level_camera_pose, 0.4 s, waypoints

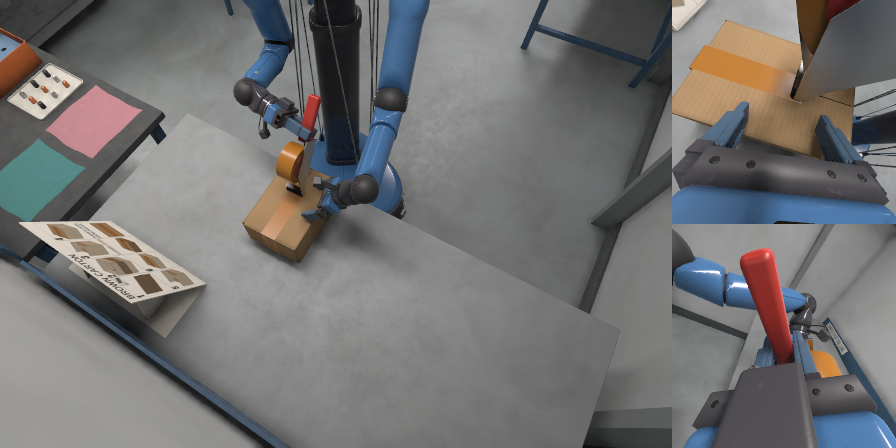R -121 945 730, 80 13 -58, -38 -64 -67, 26. L -122 1106 605, -67 70 25, 35 0 94, 94. Base. Camera 1239, -4 90 43, 100 5 0
R470736433580513442462436433026 L469777401433570525535500594094 B500500500

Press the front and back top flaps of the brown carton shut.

R470737432580513442462437432000 L466779395434571525535500594094 B476513499
